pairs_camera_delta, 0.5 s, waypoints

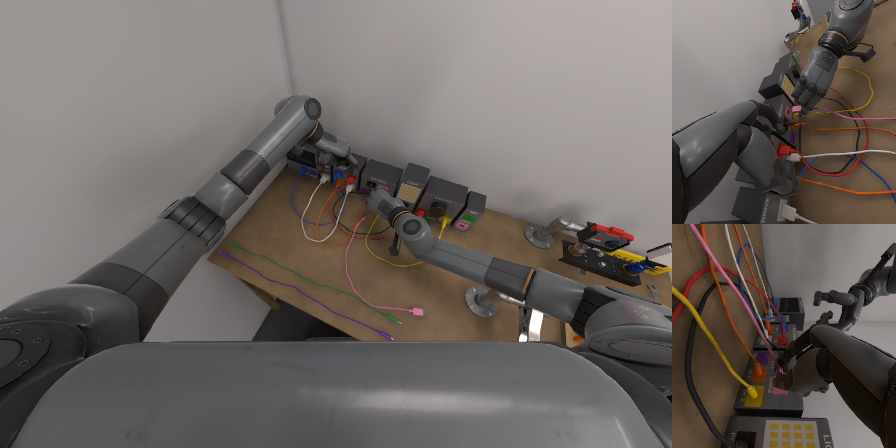R 146 -85 741, 23 -36 90, -85 -53 1, 0, tips 16 37 125, 25 66 128, 6 35 76, -12 33 68. L 6 -163 709, 5 55 83, -99 10 -1, 25, tips 18 -18 107, 27 -75 109, 6 -44 75, -13 -40 67. Base. Head 0 58. Camera 1487, 0 -53 -85

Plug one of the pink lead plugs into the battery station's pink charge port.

R: position x=+0 y=-7 z=+3 rotation rx=-1.1 ry=-4.9 rz=+2.1 thumb thumb_x=+2 thumb_y=+9 thumb_z=-2 index index_x=+0 index_y=-7 index_z=-2 middle middle_x=+0 middle_y=+0 middle_z=+0 ring ring_x=+0 ring_y=+0 ring_z=-1 | L: position x=+0 y=+0 z=+0 grip=+1 thumb thumb_x=+0 thumb_y=+0 thumb_z=+0 index index_x=+0 index_y=+0 index_z=+0 middle middle_x=+0 middle_y=+0 middle_z=+0 ring ring_x=+0 ring_y=+0 ring_z=-1 | base forward=+0 left=+0 turn_left=+0.0
